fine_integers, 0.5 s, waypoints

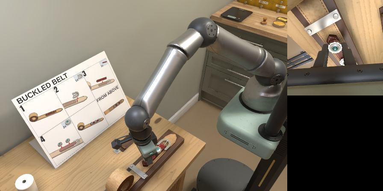R 225 548 62, -6 -15 -99, 92 -40 0, 29. Camera -111 954 818, 50 -57 -66, -75 -66 0
22536,54767,6158,25484,16715,-2031,2886

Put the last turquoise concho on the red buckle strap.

22616,54616,6052,31234,1079,-2472,0
